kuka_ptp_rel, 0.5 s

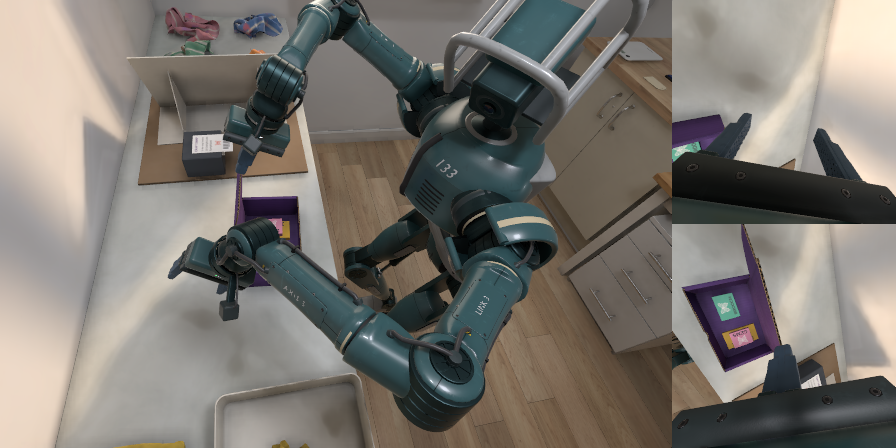R joints 123 15 -101 87 -80 82 -19, 510 -16 295, 39 0 -92, 92 -1 39, 0. L joints 114 44 -110 97 84 -57 -43, 591 188 207, 55 -14 -82, 81 -13 57, 82. Torso joints 356. Base. Camera 432 497 815, -15 -57 -81, -99 12 10

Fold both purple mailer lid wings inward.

R: PTP_REL {A1 -1.92, A2 1.92, A3 -2.03, A4 10.61, A5 -4.04, A6 -3.70, A7 8.86}
R: GRIP(0.2)
L: PTP_REL {A1 0.05, A2 0.07, A3 0.01, A4 0.20, A5 -0.12, A6 -0.01, A7 0.17}
